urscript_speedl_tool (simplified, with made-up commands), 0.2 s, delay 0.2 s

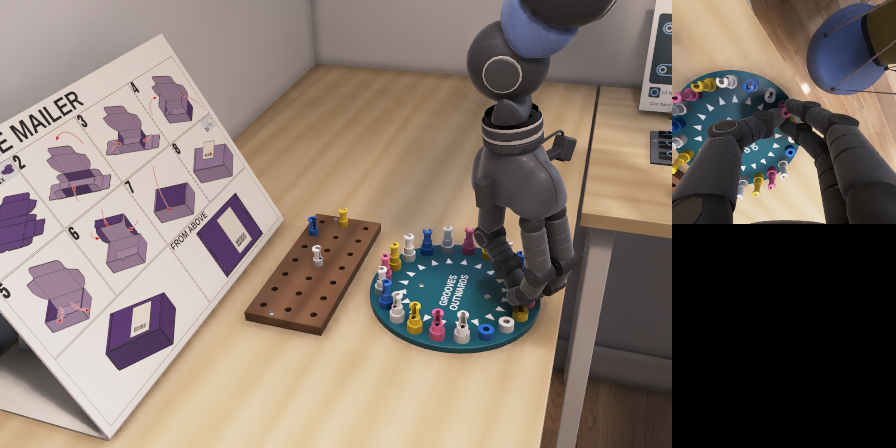R 187 497 651, 14 99 -2, 51 -9 -85, 0, tips 0 -10 176, 15 10 178, -15 4 177. Base. Camera 538, -3 53 85, 100 5 0

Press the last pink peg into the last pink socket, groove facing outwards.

speedl(in_tool([-0.001, 0.002, -0.004, 0.00, 0.00, 0.00]), a=5)
rq_move(255)
set_thumb([0.000, 0.025, -0.008])
set_index([0.000, -0.016, -0.004])
set_middle([0.000, -0.014, -0.005])
set_base([0.000, 0.000, 0.00])
